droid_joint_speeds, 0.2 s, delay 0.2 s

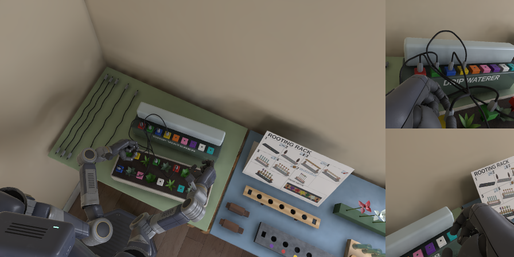R joints -14 29 43 119 13 -92 29, 519 -263 301, 48 56 -67, 76 -65 0, 12, tips 18 28 106, 17 66 107, 6 43 74, -10 40 66, -21 39 60. L joints -76 48 107 104 11 -76 -24, 480 18 143, 6 -72 -69, -100 -7 -1, 2, tips 17 -34 107, 18 -58 108, 6 -45 63, -10 -43 56, -22 -42 51. Torso joints 627. Base. Camera 200 -272 1477, 36 7 -93, 40 -91 8

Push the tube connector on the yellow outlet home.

[0.00, 0.00, 0.00, -0.01, 0.00, 0.00, 0.00, 0.87, 0.000, 0.000, 0.000, 0.000, 0.000, 0.000, 0.000, 0.000, 0.000, 0.000, 0.000, 0.000, 0.000, 0.000, 0.000, -0.04, 0.04, -0.03, 0.00, -0.20, 0.10, 0.09, 1.00, 0.003, -0.008, -0.005, 0.003, 0.005, -0.005, 0.000, 0.000, 0.000, 0.000, 0.000, 0.000, 0.000, 0.000, 0.000, 0.000, 0.000, 0.000, 0.00]
